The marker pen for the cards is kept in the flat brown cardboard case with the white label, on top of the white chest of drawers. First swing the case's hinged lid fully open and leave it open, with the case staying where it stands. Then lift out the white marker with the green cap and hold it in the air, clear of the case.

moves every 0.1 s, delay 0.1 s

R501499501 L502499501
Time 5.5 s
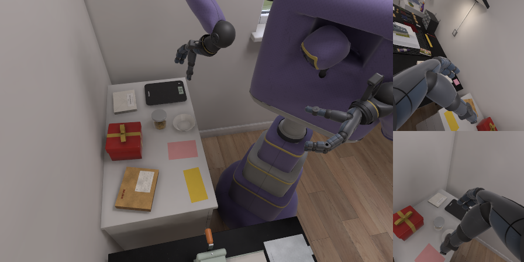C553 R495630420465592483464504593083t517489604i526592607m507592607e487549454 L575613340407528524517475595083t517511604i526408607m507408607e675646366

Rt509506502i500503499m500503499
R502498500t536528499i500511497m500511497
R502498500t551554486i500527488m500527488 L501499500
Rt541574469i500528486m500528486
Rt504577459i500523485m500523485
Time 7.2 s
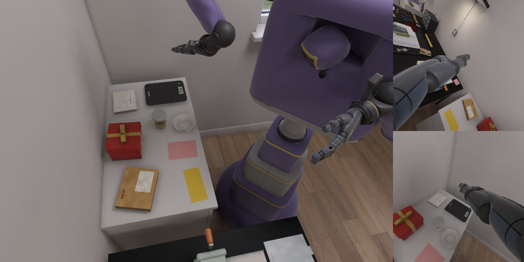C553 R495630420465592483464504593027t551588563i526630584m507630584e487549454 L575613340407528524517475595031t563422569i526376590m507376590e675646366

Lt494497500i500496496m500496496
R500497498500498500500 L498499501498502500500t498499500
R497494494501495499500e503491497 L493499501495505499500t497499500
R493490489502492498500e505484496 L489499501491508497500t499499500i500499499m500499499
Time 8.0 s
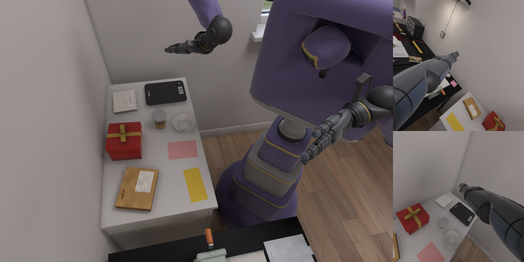C553 R491626413471594482450502586027t551588563i526630584m507630584e489543453 L568613341413538533531490594028t553413563i526370584m507370584e671643355

R491486485503488498500 L482498503487512496500t499500500
R490486484503488498500 L482499502487512496500
R490487484503488497500 L482499502488512497500
R491487484502488497500 L483498502488512497500
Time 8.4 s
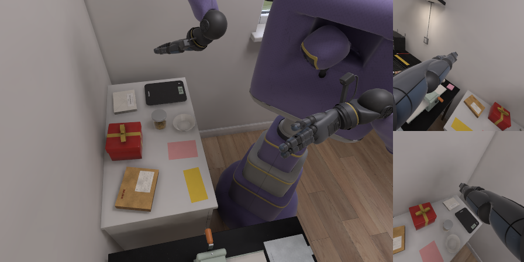C553 R486620406479596482435500576027t551588563i526630584m507630584e491539454 L560613341423551539548506588027t551412563i526370584m507370584e666638344

R491486484502488498500 L483498502487512496500
R490486484503488498500 L482498502487512496500
R490486484503488497500 L482499503487512496500
R490487483503488497500 L482499503487512496500
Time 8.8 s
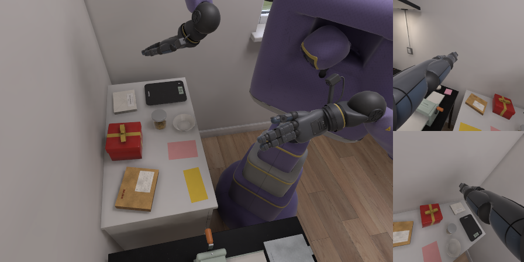C553 R481615399486598483422500563027t551588563i526630584m507630584e492536455 L551613342434563541564518575027t551412563i526370584m507370584e659631334

R491487484503488498500 L482498503487511496500
R491487484502487498500 L482498502487511497500
R490486484502488497500 L483499502488512496500
R490486484503488497500e499503498 L483499503487512496500
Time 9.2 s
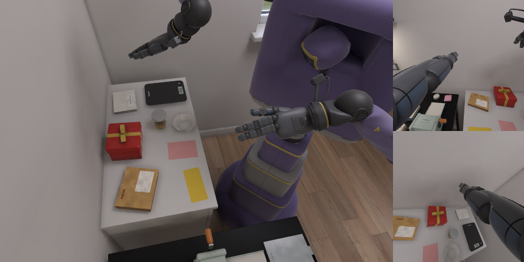C553 R476610391494599485412502547027t551588563i526630584m507630584e493534455 L543613342445574538577527558027t551412563i526370584m507370584e651623327

R491486483503488498500e498504497 L483499503487512496500
R491487484503488498500e499501495 L482499503487512496500
R491487484503488497500 L482498502487512496500
R491487484503488497500 L483499503487512497500
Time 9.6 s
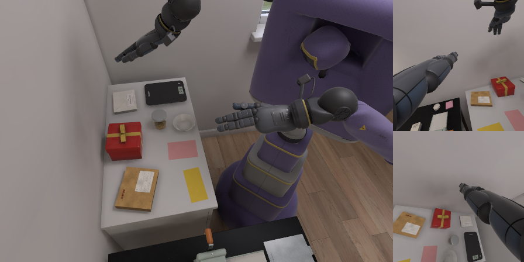C553 R471605384501599489405504530027t551588563i526630584m507630584e493535453 L535614343458585532588530537027t551412563i526370584m507370584e642613323

R491486483502488498500 L483499503488511497500
R491486483502488498500 L483499503488511496500
R491487484503488497500 L483498503487512496500
R491487484503488498500 L483499503487512496500
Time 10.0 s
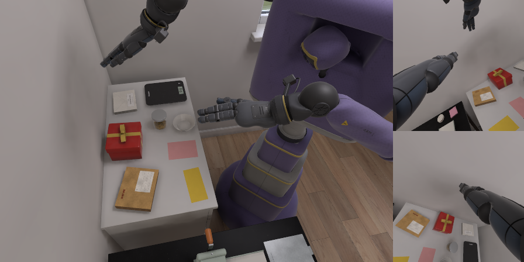C553 R467600376507600494401507512027t551588563i526630584m507630584e493533450 L526614343468592522594529515027t551412563i526370584m507370584e632604322

R491487483503487498500 L483499503487512496500
R493488486502489498500 L486499502489510497500
R496491490501493498500 L491499502492507498500e486483504
R499494494501496499500 L496499502495504499500e492489502
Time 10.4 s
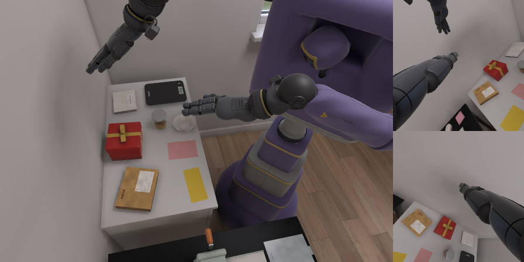C553 R462595369511599500401511495027t551588563i526630584m507630584e494533445 L519614344477597510597524493027t551412563i526370584m507370584e622595325

Le496495501
hold
L502498500
hold
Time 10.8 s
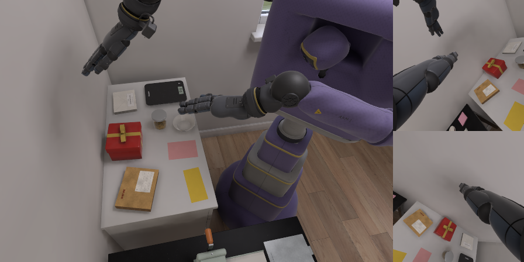C553 R461594367512599501401512491027t551588563i526630584m507630584e494533444 L517614344478597506597523489027t551412563i526370584m507370584e620592325

hold
R502498501
R503497501 L503498501
hold
R503498501 L503498501
hold
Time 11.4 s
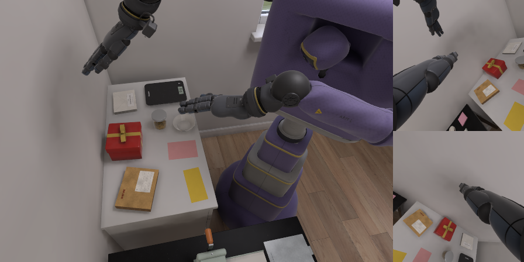C553 R461594368512599501401512491027t551588563i526630584m507630584e494533444 L517614344478597506597523489027t551412563i526370584m507370584e620592325

hold
L502499500
R502500501 L502500500
R502503501e502502497 L502503500e499508502
R502506501e503504496 L502507500e498514503
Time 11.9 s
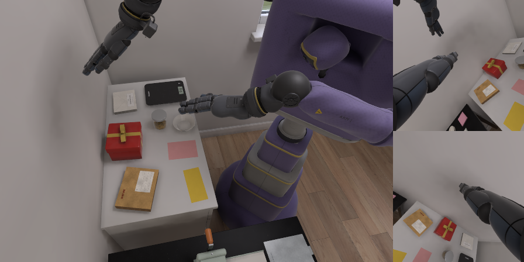C553 R462594368512599501401512491027t551588563i526630584m507630584e494533444 L517614344478597506597523489027t551412563i526370584m507370584e620592325

R502509500e503507495 L502510501e498516502
R502512500e503509495 L502512501e498517502
R501515500e503512495 L502516501e498521502
R502518500e503515496 L502518500e498524502
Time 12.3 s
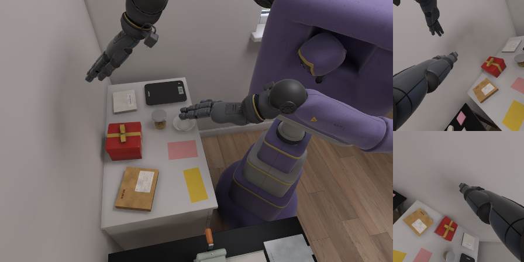C553 R462600368512599501401512491027t551588563i526630584m507630584e495535443 L517620344478597506597523489027t551412563i526370584m507370584e620599325

R502521501e502517496 L502521500e498526502
R502524501e501518495 L502523501e499526502
R502522500e501518495 L502522501e499525501
R502518500e501518496 L501519500e498523500
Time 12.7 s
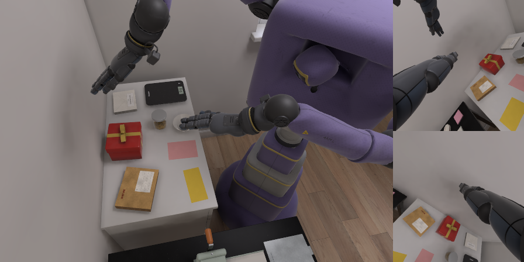C553 R461611368512599501401513491027t551588563i526630584m507630584e496542442 L517630344478597506597522489027t551412563i526370584m507370584e620611326

R502518500e500519497 L501519500e498523500
R502519501e500519497 L502518500e498523500
R502519501e500519497 L502519501e498523500
R502519501e500519496 L502519501e498523500
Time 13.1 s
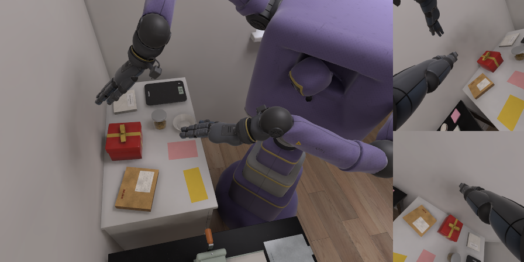C553 R462620368512599501401513491027t551588563i526630584m507630584e497550442 L517639344478597506597523489027t551412563i526370584m507370584e619621326

R501520500e499520496 L502520500e498523499
R501518500e499520496 L502518500e498522499
R502519500e499519497 L502519500e498523499
R502519501e499519497 L502519500e498523499
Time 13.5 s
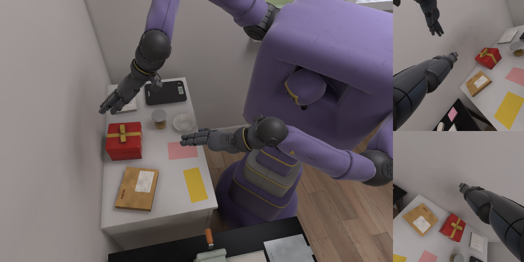C553 R461629367512599501401513491027t551588563i526630584m507630584e496559441 L517649344478597506597522489027t551412563i526370584m507370584e619631325

R502518501e499519497 L502518500e498522499
R502517500e499519497 L501518500e498522499
R502517500e499519496 L501518501e498522498
R501520501e499520496 L502520501e498524498
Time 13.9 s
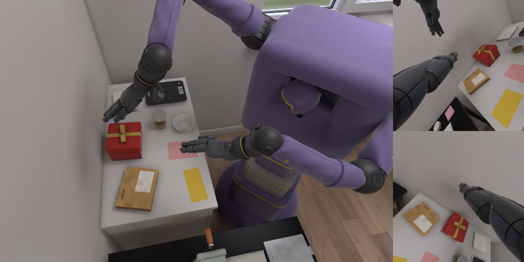C553 R461638367512599501401512491027t551588563i526630584m507630584e496566441 L517658344478597506597522489027t551412563i526370584m507370584e618642325

R501520501e498520496 L502519500e498524498
R502518500e498520497 L502518500e498523498
R502517500e498519497 L502518500e498522498
R502518501501500500500e498519497 L502518500e498522498
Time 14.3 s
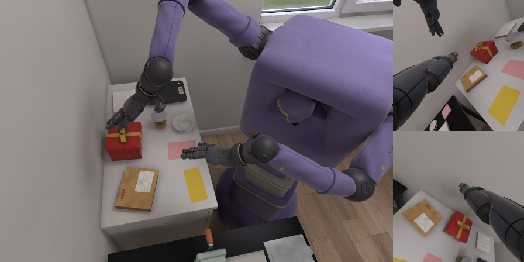C553 R461647367512599501401513491027t551588563i526630584m507630584e496575441 L517667344478597506597522488027t551412563i526370584m507370584e618652324

R501518501e498519497 L501518500e497522498
R501518501e498519497 L501518501501500500500e497522497
R502519500e498519497 L501519501e498524497
R502519500e498520497 L502518500e498524497
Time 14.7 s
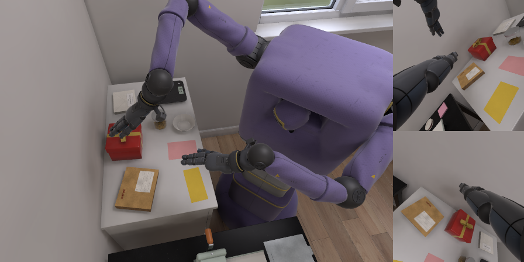C553 R461656367513599502401513491027t551588563i526630584m507630584e495583441 L517675344478597507597522489027t551412563i526370584m507370584e617662322

R501519500e497520497 L502519500e497524497
R501518501e497519498 L502518500e497523497
R502519501e497519498 L502519500e497523497
R502517501e498519498 L501518501e497523497
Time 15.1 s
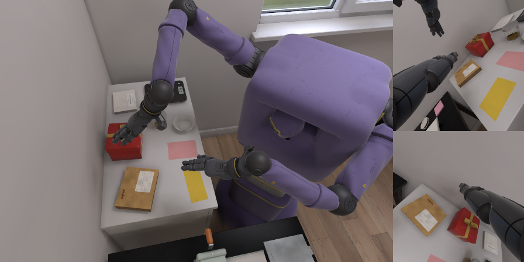C553 R461665367513599502401513491027t551588563i526630584m507630584e494591440 L517684344478597507597522489027t551412563i526370584m507370584e616673321

R502518500e497519497 L501518500e496524496
R502519500e497520497 L501518500e497525496
R501520501e496521497 L502520500e497526496
R501520501e496521498 L502520501e497526496
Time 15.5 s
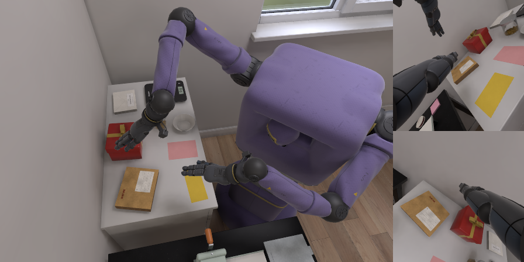C553 R461674367513599502401513491027t551588563i526630584m507630584e493599440 L517694344479597507597522489027t551412563i526370584m507370584e615683319

R502519501e497520498 L502518501e496525496
R502518501e497520498 L501518500e496525496
R502518500e496521498 L501519500e496525497
R501519500e496520497 L502519501e497526497
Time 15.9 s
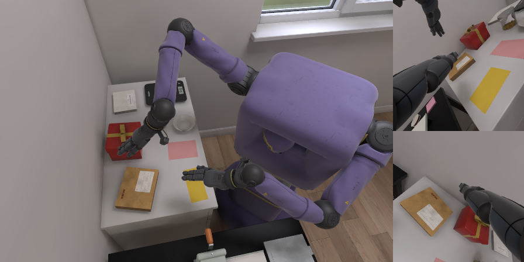C553 R461683367513599502401513491027t551588563i526630584m507630584e492608441 L517703344478597507597522488027t551412563i526370584m507370584e613695318

R501518501e497519498 L502518501e496525497
R502515501e497519499 L502516501e495524496
R502512501e497519500 L501512501e494522495
R502509501e498515500 L501509501500500501500e495518497
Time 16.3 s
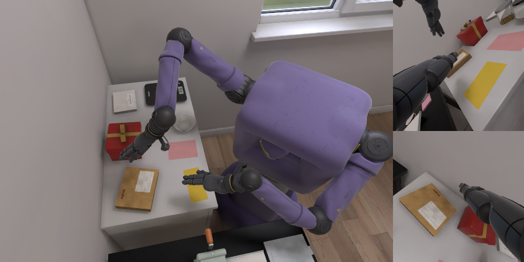C553 R462691368513599502401513491027t551588563i526630584m507630584e491617441 L517711344479597507597522488027t551412563i526370584m507370584e612706316

R502506501e499509499 L502506501e497512499
R502503501e499504497 Le499507500
R502500501499500501500
hold
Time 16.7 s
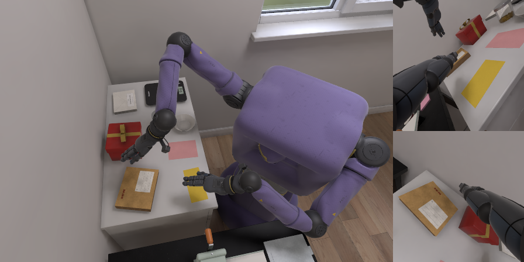C553 R462693368512599501401512491027t551588563i526630584m507630584e490621442 L518713344478597507597523488027t551412563i526370584m507370584e610712315

R501500501500500500500
hold
hold
R500509499e493508494 L494508499499499500500e498497499
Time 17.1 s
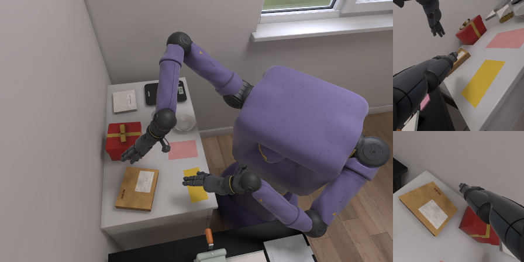C553 R462694368512599501401512491027t551588563i526630584m507630584e490621442 L518713344478597507597523488027t551412563i526370584m507370584e610712315

R498520497e487516492 L485518499e496493497
R493528492501499500500e486517484 L478526503e492488497
R489531487 L475530508e489484500
R487531483 L475531514e484482504
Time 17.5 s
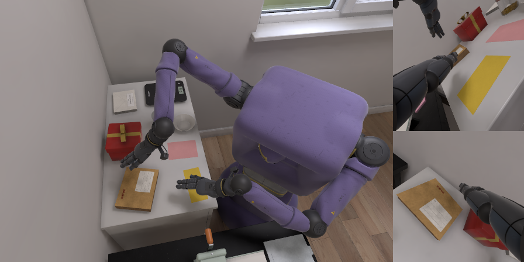C553 R459704365512599502401512490027t551588563i526630584m507630584e486626439 L510722345478597506597522489027t551412563i526370584m507370584e608709314

R486529483499500500500e488519474 L478528518e481483508
R488523486e488522482 L481521514e483486510
R492515491e492516487 L484512508e485488509
R498506495e497508491 L492504504e491493506
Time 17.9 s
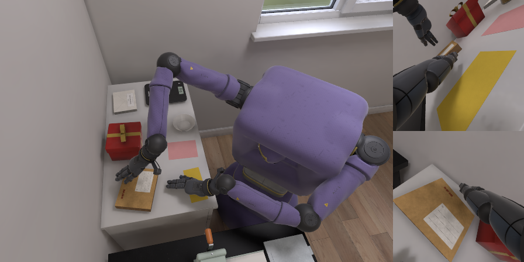C553 R453716359513599502401513490027t551588563i526630584m507630584e482633429 L499733350478597506597522490027t551412563i526370584m507370584e601702317

hold
hold
R501498501
R500500501 L502500499
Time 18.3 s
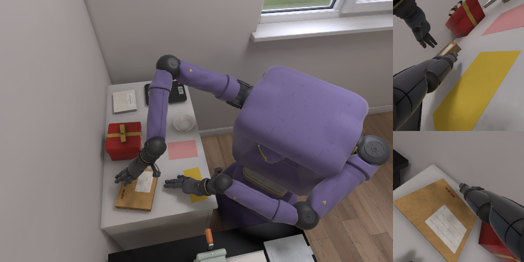C553 R453717358512599501401512490027t551588563i526630584m507630584e481635428 L498734351478597506597523490027t551412563i526370584m507370584e599700318

R498509504500501500500 L502502497500499500500
R497518507 L502505496
R498521505500501500500 L502506495
R500518502 L502505496500499500500
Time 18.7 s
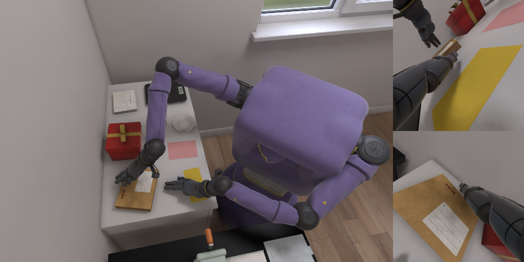C553 R451722360512599501401513491027t551588563i526630584m507630584e480637428 L498736349478597506597523491027t551412563i526370584m507370584e600701318

R504512500 L502503498
R508506500
R511503500 L501500500
R511502500
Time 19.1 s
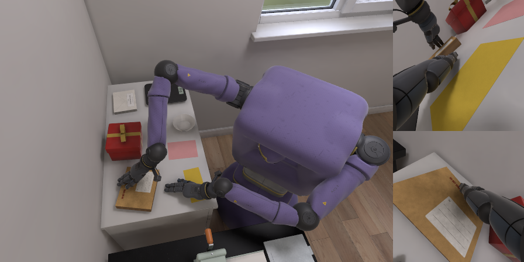C553 R453727360512599501401512492027t551588563i526631583m507631583e479639426 L498737348478597505597523492027t551412563i526369584m507369584e600702318

R507501500 L501500501
Rm500500499
Ri500499500m500499501
hold
R502500501i500499501 L501498500
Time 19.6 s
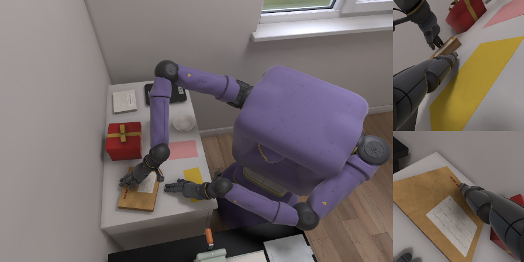C553 R455728359512599501401512492028t551588563i526632582m507632582e479639425 L498738348477597505597523492028t551412563i526369583m507369583e600702318

R505500500m500498502 L501493500499501499500e497490497
R508500500i500498502 L501488499499502499500e496482494
R509500500i500496504 L501488500e497486496
R509501500e497507499 L500494500
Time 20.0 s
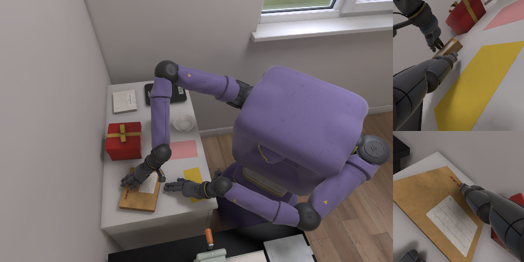C553 R457728359512599501401512492028t551588563i526631582m507631582e480638425 L498735348478597505597522490027t551412563i526369584m507369584e599698317

R506501500
Ri500498502
Ri500497504m500499502
hold
Ri500498503
Ri500496505 L500499499501500501500
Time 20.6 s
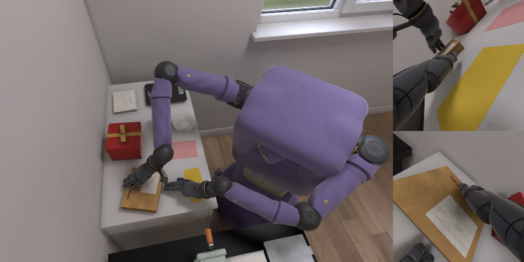C553 R458728359511599501401511492027t551588563i526631583m507631583e479640425 L497734348478598505597522490027t551412563i526369584m507369584e599697317

L497499497501501501500
Ri500495505m500498502 L495499498
Ri500495505m500498502 L495499500
Ri500495505m500498502 L497499500
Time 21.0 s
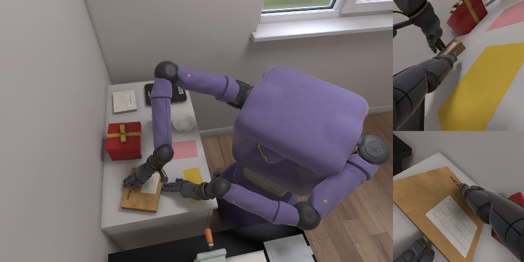C553 R458728359511599501401511492027t551588563i526631583m507631583e479640425 L496734347478597506597523489027t551412563i526369584m507369584e598697317

Ri500495506 L499498500
Ri500495506m500500501 L499498501
hold
Ri500495506m500499502
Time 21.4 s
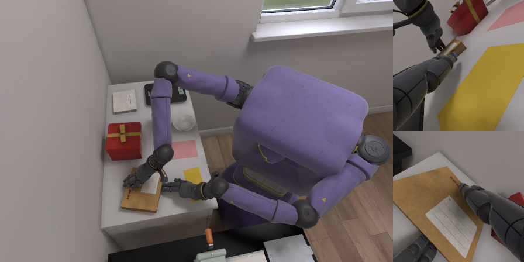C553 R458728359511599501401511492027t551588563i526630584m507630584e479640425 L495735347477597506597523489027t551412563i526370584m507370584e597696318

R503501501 Lm500501500
Rm500499501
Rm500499502 Li500500499m500500499
Lm500500499
hold
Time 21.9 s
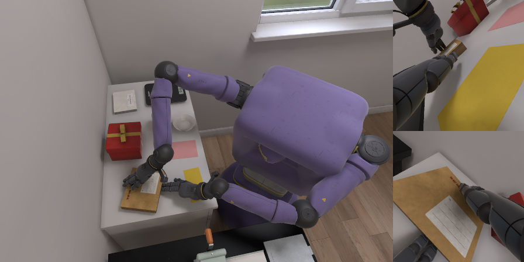C553 R458728359511599501401511492027t551588563i526631584m507631584e479640425 L494734347477597506597524490026t551412563i526371585m507371585e597696319

Lm500501501
Rm500498502 Li500499500
Ri500494506 L500499501i500500501
L498499501i500499500
L497499502501500499500m500500499
L498499503507500498500m500499499e496495504
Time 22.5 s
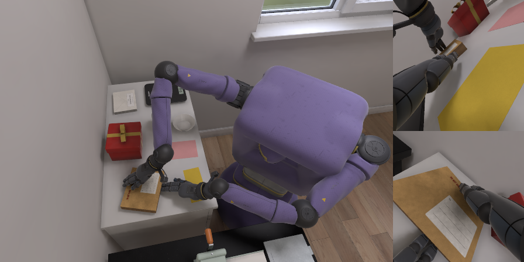C553 R458728359511599501401511492027t551588563i526630584m507630584e479640425 L494734347476597506596524490025t551412563i526371586m507371586e597696319

L500498504513501496500m500498498e497493501
L500497504516501496500e498495500
Rm500499502 L500497504517500497500e499499501
L501496504517499498500m500498497e500503502
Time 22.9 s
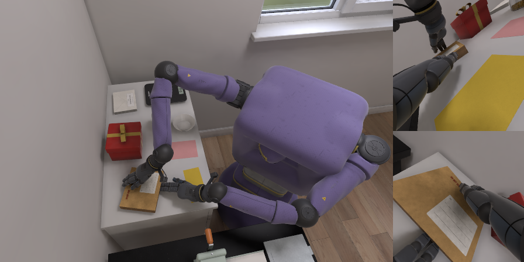C553 R458728359511599501401511492027t551588563i526631583m507631583e479640425 L493733349478595522597524493025t551412563i526371586m507371586e597695318

Ri500493508 L501496505517499498500e500505504
Ri500492509 L501495505517499498500i500498497m500498496e499505504
L501494505518499498500i500499499m500499498e499505504
L500494505518499498500i500498498m500498496e499506505
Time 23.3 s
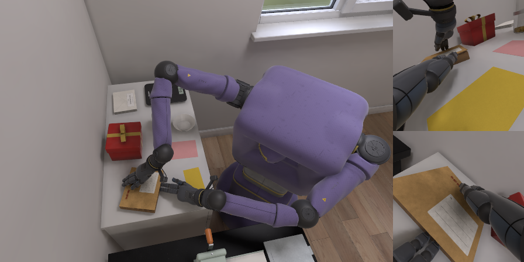C553 R458728359511599501401511492028t551588563i526632582m507632582e479639425 L493732351479587545597523501025t551412563i526371586m507371586e597696318

L500494505517499498500i500498497m500497496e499507505
L500493505517499498500m500497495e499507505
Ri500491510 L500492505517498498500i500497496e498506506
L500491505517498497500m500497495e498504507
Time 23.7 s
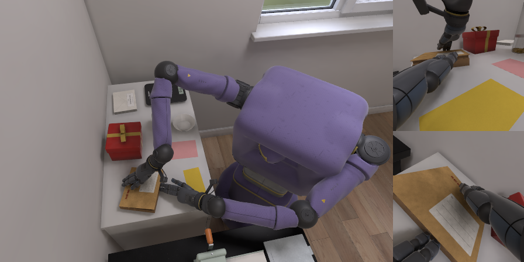C553 R458728359510599501401510492028t551588563i526632582m507632582e479640425 L493730353479572566598520509025t551412563i526371586m507371586e598699319

L500491505517498496500m500497495e497503507
L500491504517498496500e497503506
Ri500490510 L500491504517498496500i500498498e497503506
L500490504517498496500i500499499e497503506
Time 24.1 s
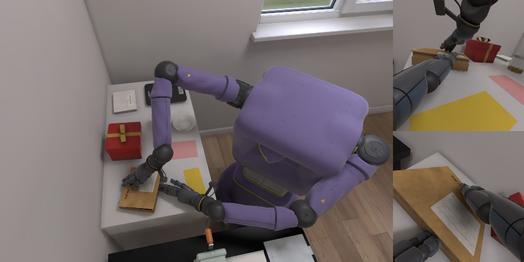C553 R457728359511599501401511492028t551588563i526632582m507632582e479639425 L493726355479555581598513517026t551412563i526370585m507370585e598701320

Ri500489511 L500490504517498496500m500497496e497505506
Ri500488512 L499490503517498496500
L499490503516497496500i500499500
L499492502510498497500
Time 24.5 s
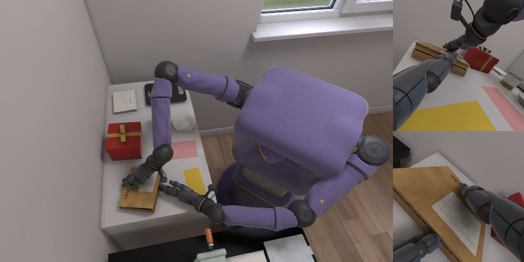C553 R457728359510599501401511493028t551588563i526632582m507631582e479640425 L492723356477534591597503523026t551412563i526371585m507371585e598703321

Ri500487512 Lm500497495
hold
Ri500486513
R506500501i500486513 L501497502499501500500m500496494
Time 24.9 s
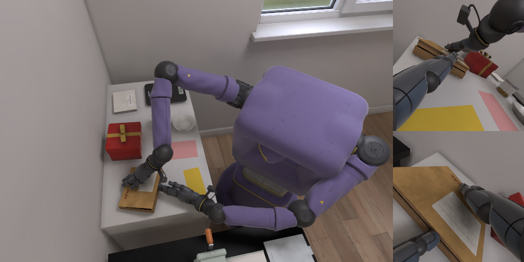C553 R457728359511599501401511493028t551588563i526631583m507631583e479639425 L492721356475526593597498526026t551412563i526371585m507371585e599704321

R506492501 L501494503495499497500
R505483503500497499500i500485513 L501492505491497494500
R505476511499492501500i500486512 L501493504487497495500
R503474521498487503500i500491508 L501496502485498497500
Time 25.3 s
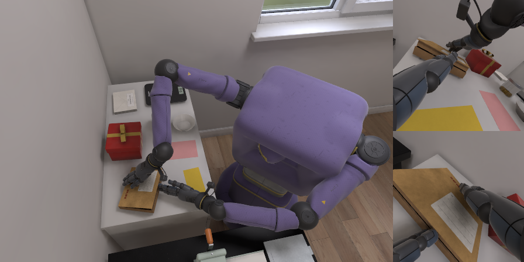C553 R458725359511599501401511491024t551588563i526627588m507627588e480638427 L492720357474533591596495529027t551412563i526370584m507370584e599698318

R502479525497485505500i500502498 L501498500485499500500m500501500
R503486525496484506500i500505495 L500499499485501502500m500501501e496487500
R503491525496484506500i500505495 L500500497485502503500
R503493525497485505500 L500500497486503504500m500501501e498498503
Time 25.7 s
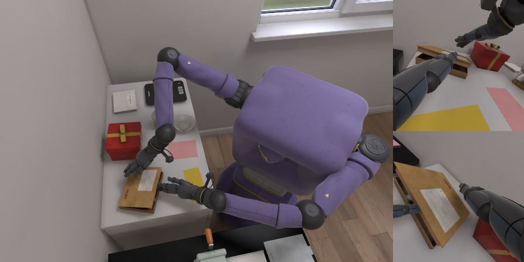C553 R459716369505600498405504469024t551588563i526627588m507627588e480639447 L491720357473553580595501531028t551412563i526369583m507369583e597687315

R503494520498489504500i500501498m500501498e502530538 L500499497489502503500
R503496513499492503500i500501498m500501498e501531527 L500499498493501502500e499502502
R502498510499494502500m500501499e502525521 L500498499494501502500
R501497511499495502500i500499500e504518518 L501499499495501502500
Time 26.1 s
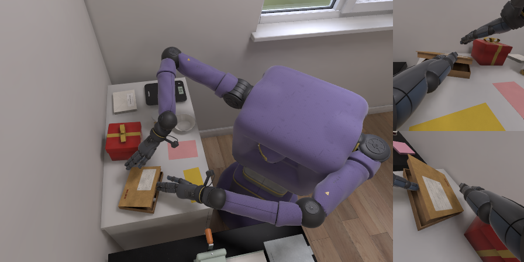C553 R460714377499600494412496452026t551588563i526630585m507630584e481652465 L490720355473565571596510528027t551412563i526370584m507370584e596685315

R503497511499494502500i500499501m500499501 L501498499495501502500e499502502
R505497512498491503500 L500498499493501503500e499502501
R505497516498489504500 L499498498490500504500e498500502
R505497521497488505500 L499497498488500505500
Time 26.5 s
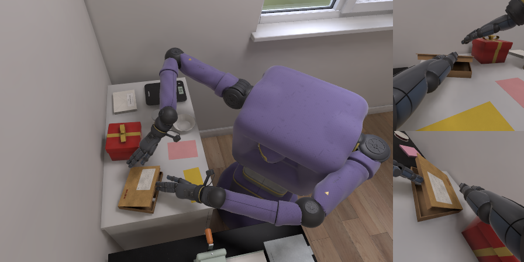C553 R460714381497600491418492443026t551588563i526630585m507630585e484655473 L490721354472570565596515525027t551412563i526370584m507370584e596684315

R507499524497487505500 L498498498487501505500e497496503
R509501525497485505500 L497499497486501506500e497499503
R511502524496484505500 L495496496486500507500e497500503
R514506524496484505500 L494494497485500507500e497502505
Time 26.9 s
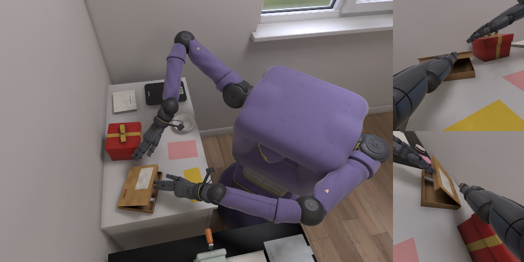C553 R463714390492599485433483428026t551588563i526629585m507629585e495640480 L488721352467580550594526521027t551412563i526370584m507370584e595682316

R519516521497485505500e514516523 L493494497485499507500e497507506
R523524515497487504500e508532524 L493494497487498507500e497509506
R524530504498492502500e499543517 L496496499492499504500e498506504
R521529491e489546507
